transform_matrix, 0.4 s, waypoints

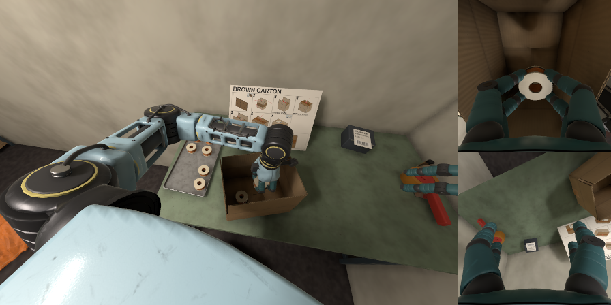R 428 -293 377, 27 7 -96, -2 100 6, 112, tips 18 -66 131, 19 67 131, -19 66 131, -19 -66 131. L 380 51 167, -1 1 -100, -80 -60 0, 25, tips 20 21 129, 19 -19 130, -19 -19 130, -19 22 131. Base. Head 29 54. Camera 118 32 679, 50 29 -81, 49 -87 0
right matrix: -0.963 -0.019 0.270 0.428 -0.001 0.998 0.067 -0.293 -0.270 0.064 -0.961 0.377; gripper: 0.112; thumb: 0.018 -0.066 0.131; index: 0.019 0.067 0.131; middle: -0.019 0.066 0.131; ring: -0.019 -0.066 0.131
left matrix: 0.601 -0.799 -0.007 0.380 -0.799 -0.601 0.013 0.051 -0.014 -0.002 -1.000 0.167; gripper: 0.025; thumb: 0.020 0.021 0.129; index: 0.019 -0.019 0.130; middle: -0.019 -0.019 0.130; ring: -0.019 0.022 0.131
base: 0.000 0.000 0.000
head: 0.514 0.951

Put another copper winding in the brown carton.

right matrix: -0.963 -0.020 0.270 0.427 -0.002 0.998 0.067 -0.291 -0.271 0.064 -0.960 0.377; index: 0.019 0.066 0.131; middle: -0.019 0.066 0.130
left matrix: 0.602 -0.798 0.000 0.379 -0.798 -0.602 0.000 0.052 0.000 0.000 -1.000 0.041; gripper: 0.010; thumb: 0.019 -0.002 0.119; index: 0.019 0.018 0.107; middle: -0.019 0.020 0.106; ring: -0.019 -0.019 0.106
